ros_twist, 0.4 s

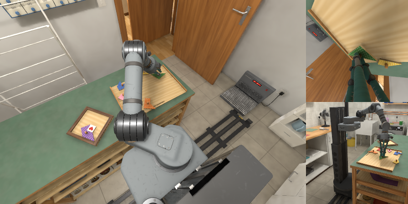R 592 -330 88, 10 -56 -82, -14 81 -57, 17. Base. Camera -3 130 842, 45 -30 -84, -56 -83 0

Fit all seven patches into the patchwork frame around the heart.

twist: {linear: {x: 0.000, y: 0.000, z: 0.007}, angular: {x: 0.00, y: 0.00, z: 0.00}}
gripper: {position: 0.013}
cmd_vel: {linear: {x: 0.000, y: 0.000}, angular: {z: 0.000}}
